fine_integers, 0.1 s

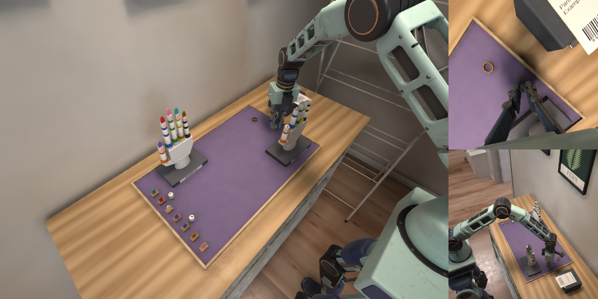R 559 -227 37, 0 0 -100, -54 -84 0, 14. Base. Camera 219 416 658, 47 -47 -75, -71 -71 0
55878,-22676,3666,-30131,8836,-55,1391,0,0,0

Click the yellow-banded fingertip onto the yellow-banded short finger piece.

55878,-22676,3865,-30131,8840,-81,30,-7,-4,0
